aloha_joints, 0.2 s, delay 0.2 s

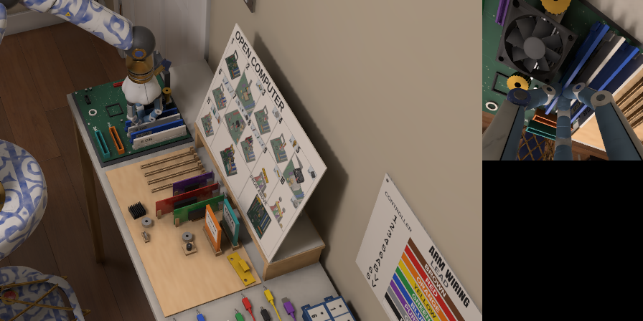R joints -54 49 -49 104 48 50 72, 500 146 47, 0 0 -100, 0 -100 0, 0, tips 0 -9 146, 5 5 145, -5 5 145. Torso joints 522. Base. Camera 121 -1083 1516, 29 55 -78, 91 -40 6
[-0.943, 0.859, -0.857, 1.808, 0.835, 0.881, 1.258, 0.00, 0.000, -0.009, 0.146, 0.005, 0.005, 0.145, -0.005, 0.005, 0.145, 0.522, 0.000, 0.000, 0.000]

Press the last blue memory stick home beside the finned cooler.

[-0.939, 0.848, -0.855, 1.814, 0.832, 0.883, 1.254, 0.32, 0.000, 0.023, 0.121, -0.030, -0.017, 0.106, 0.031, -0.018, 0.106, 0.521, 0.000, 0.000, 0.000]
